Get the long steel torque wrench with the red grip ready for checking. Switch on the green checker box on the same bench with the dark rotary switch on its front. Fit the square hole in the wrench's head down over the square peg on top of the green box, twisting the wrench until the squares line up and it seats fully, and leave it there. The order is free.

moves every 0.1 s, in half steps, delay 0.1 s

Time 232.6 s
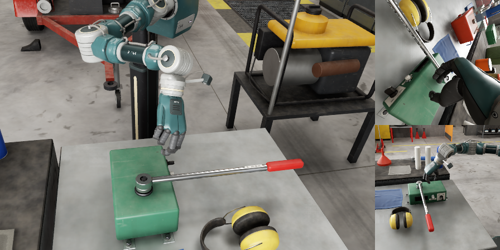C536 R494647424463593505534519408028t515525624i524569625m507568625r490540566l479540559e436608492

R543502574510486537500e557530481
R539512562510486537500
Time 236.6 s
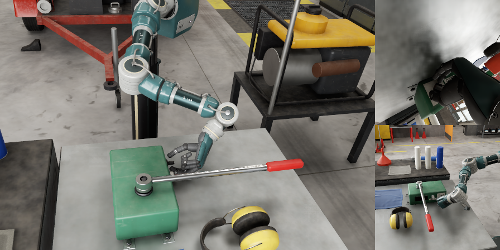C536 R499681442404529494525566429024t515527624i524566625m507567625r490540566l479540559e465632489

Rt500504500i500495500m500496500
Rt500504500i500495500m500496500
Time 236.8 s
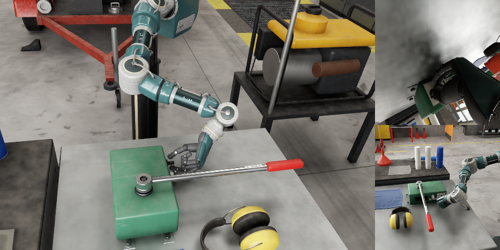C536 R499681442404529494525566429019t515530624i524563625m507564625r490540566l479540559e465632489

Rt500504500i500495500m500496500
Rt500504500i500495500m499500500
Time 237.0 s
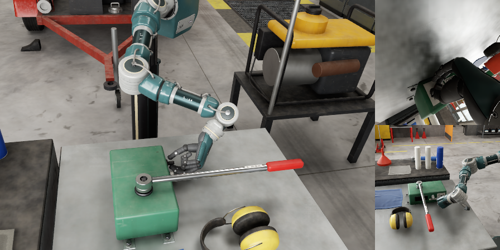C536 R499681442404529494525566429015t515532624i524561625m507562625r490540566l479540559e465632489

Rt500504500i500495500m500501500
Rt500505500i500495500m500501500
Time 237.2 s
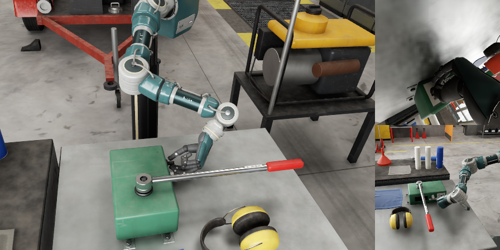C536 R499681442404529494525566429010t515535624i524557626m506562625r490540566l479540559e465632489

Rt499505500i500494500
Rt499505500
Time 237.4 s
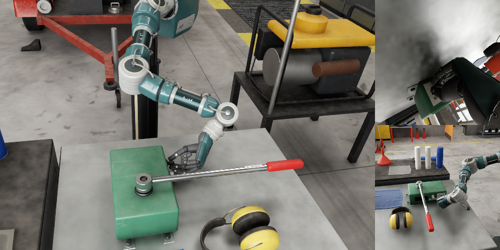C536 R499681442404529494525566429006t516537625i524555626m506563625r490540566l479540559e465632489

Rt500506498i499497499m500497499
Rt502518492i498492496m499491496r500500497l500500498
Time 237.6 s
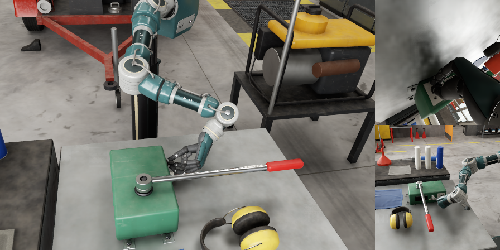C536 R499681442404529494525566429004t515539625i524552626m506563625r490540566l479540559e465632489

Rt504529485i497488493m499485493
R502500501492502497500t504532483i497487493m499484492r500500497l500500497
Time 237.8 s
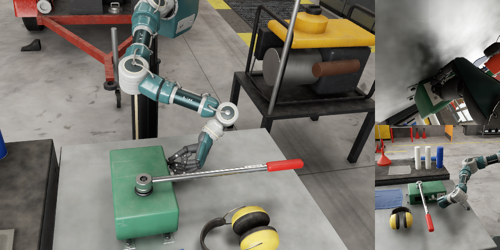C536 R499681442404529494524566429002t515540624i523550625m506562625r490540566l479540559e465632489

R502500501481506493500m499483492r500500497
R502498501471510489500t503528485r500500497l501500498
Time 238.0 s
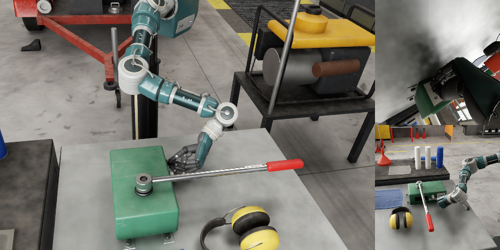C536 R499681442405529494524564427000t516543623i524545622m506562624r490540563l479540557e465632489

R502498501468510487500t503528485i496494497r500500497l501501498
R502498501467510489500r500500497l501501498
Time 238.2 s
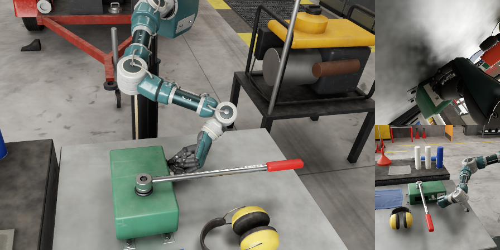C536 R499682442406532494524555420000t515543623i525545622m505562624r490540561l479540556e464632489

R502496501468510487500i495493496l500500498
R502496501468510487500i496491496r500501497l500500498
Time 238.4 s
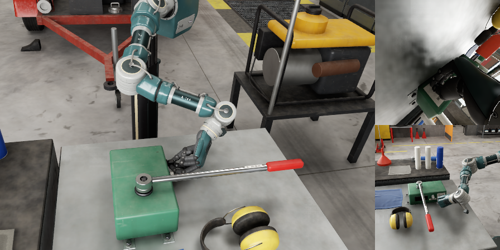C536 R499682442407535493524544414000t515543623i524546623m505562624r490540560l479540554e463633490

R500494500467510484500
R501494498467510484500i497490495l500501498e493498500
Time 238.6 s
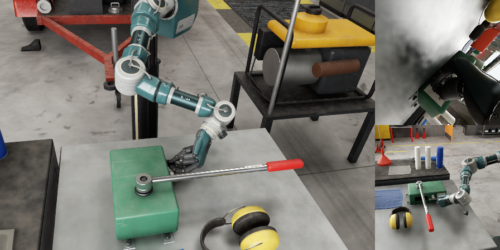C536 R500682442408539492523534409000t514543623i524546623m505562624r490541558l479540553e462633490

R502494501468510483500
R502494501470510484500m501483493r499501499
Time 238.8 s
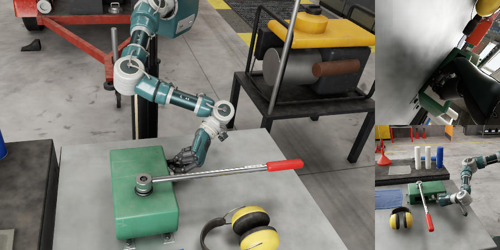C536 R500683441410543490521522405000t514542623i522546623m505561624r490541557l479541552e461633490

R500492500470508484500i498489494l500501499
R500490500468508483500
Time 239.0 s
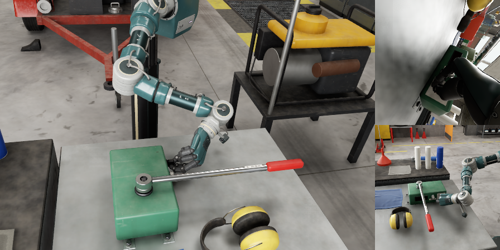C536 R500683441413547488520511403000t512542623i520546623m506562624r490542557l479541552e460633490

R500490500468506483500t507530484r500501499
R500494500470506484500i496493496
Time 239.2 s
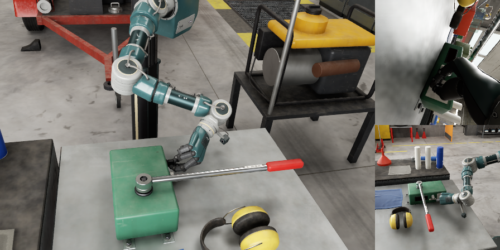C536 R500682441416551484518499402000t514542623i524544622m508562625r490542557l478542551e459634490

R499494502470504484500
R499492502471504482500
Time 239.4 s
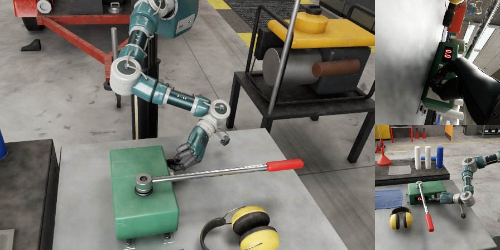C536 R500682441418554480516488402000t514542623i524544622m508562625r490542556l478542551e458634491

R499492502471504482500
R499492502471504482500t506531484i496494497m497482492r500501500
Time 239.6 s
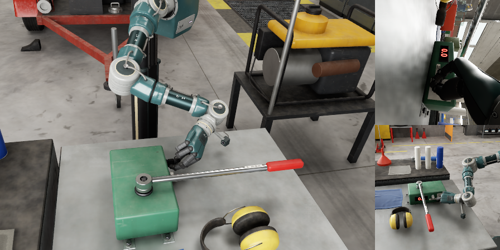C536 R500682440422557475514478404000t514541623i524544622m508562625r490542556l478542551e457635491

R500492504469502481500
R500492504469500481500
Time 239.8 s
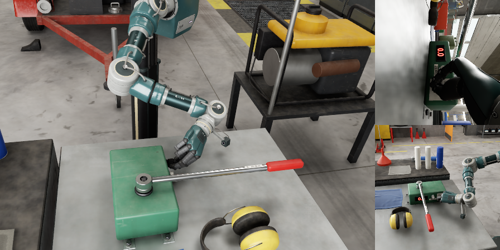C536 R500682440424558472512470405000t514541624i524544622m508562625r490543556l478542551e456635491

R497490505471500482500t507531484i497491495
R497490505471500482500
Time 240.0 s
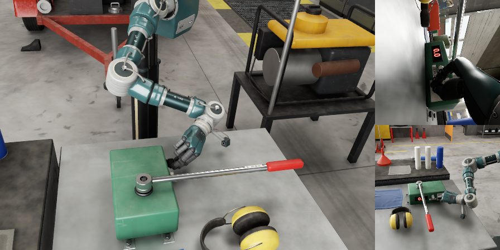C536 R500682440429560464510457410000t513541624i522545623m506562625r490543556l478542551e455636492

R497490505471500482500
R496490507470500484500t509532483i500494497m499482491e499502502
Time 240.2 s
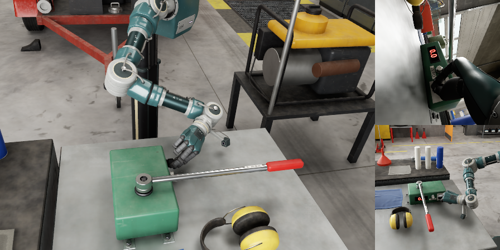C536 R501682439433561457507448415000t512541624i520543621m506562625r490543556l478542551e454636492

R496490507469502485500
R497490505476504490500
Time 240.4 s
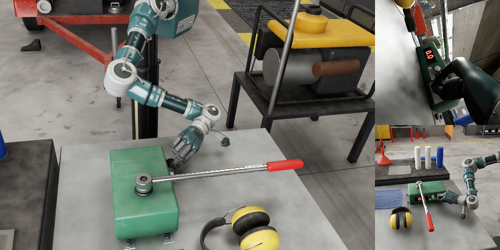C536 R501682439436560451504439421000t513541624i522542621m506562625r490543556l478542551e453637493

R499494506
R499494506496502500500
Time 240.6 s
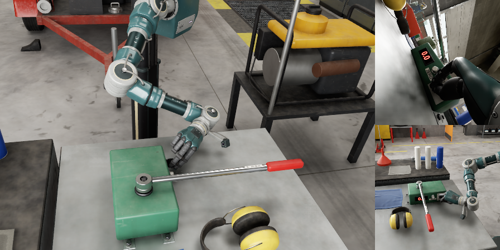C536 R501682439438558447501433425000t513541624i523542622m506561624r490543556l478542551e454637493

hold
hold
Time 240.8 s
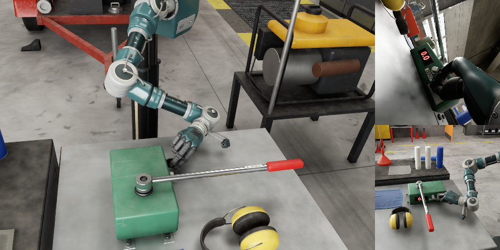C536 R501682439438557446501433426000t513541624i523542622m506561625r490543556l478542551e454638493

R499492506t507525489i497496498m499486494
R500492507t502509497i499499499m500495498
R502490508t500499500i501500500m500501500
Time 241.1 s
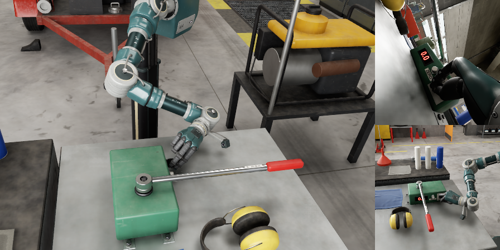C536 R501682439438557446502433426000t513540624i523543622m507561625r490543556l478542551e454638493

R504488512i501501500e502510504
R514486516503500499500t501499500i501502500m500502500e499534516
